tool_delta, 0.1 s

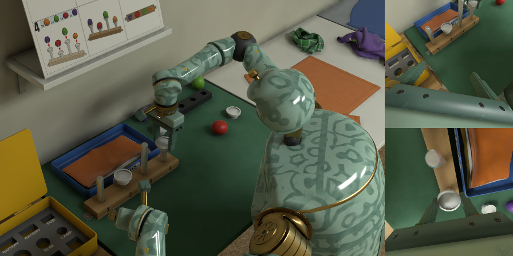R -8 1070 1329, 1 100 0, -75 1 66, 51. L -66 1039 977, -18 68 71, 97 26 -1, 110. Base. Camera 1172, 4 60 80, 100 -7 0

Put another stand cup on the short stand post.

R499501507500500500490 L500500500500500500501 B500500500
